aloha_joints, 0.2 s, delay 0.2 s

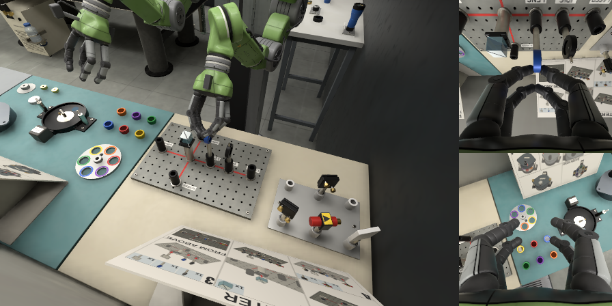R joints -7 -29 92 71 125 121 -116, 558 -197 241, 59 -16 -79, -26 -97 0, 50, tips 18 -33 147, 18 33 147, -18 33 147, -18 -33 147. L joints -9 -23 63 93 132 114 61, 556 164 170, 64 7 -77, -7 100 3, 6, tips 19 13 146, 18 -9 146, -18 -6 145, -18 4 146. Torso joints 719. Base. Camera 889 378 586, -56 -24 -79, -41 91 1
[-0.161, -0.405, 1.093, 1.624, 2.311, 1.995, 1.064, 0.05, 0.019, 0.013, 0.146, 0.018, -0.009, 0.146, -0.018, -0.006, 0.145, -0.018, 0.004, 0.146, -0.123, -0.505, 1.602, 1.245, 2.181, 2.115, -2.020, 0.40, 0.018, -0.033, 0.147, 0.018, 0.033, 0.147, -0.018, 0.033, 0.147, -0.018, -0.033, 0.147, 0.719, 0.000, 0.000, 0.000]

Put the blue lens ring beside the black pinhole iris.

[-0.158, -0.395, 1.075, 1.609, 2.322, 1.984, 1.072, 0.00, 0.019, -0.002, 0.139, 0.018, 0.012, 0.135, -0.018, 0.014, 0.134, -0.018, -0.017, 0.134, -0.123, -0.505, 1.602, 1.245, 2.181, 2.115, -2.020, 0.40, 0.018, -0.034, 0.146, 0.018, 0.033, 0.147, -0.018, 0.034, 0.147, -0.018, -0.033, 0.147, 0.719, 0.000, 0.000, 0.000]
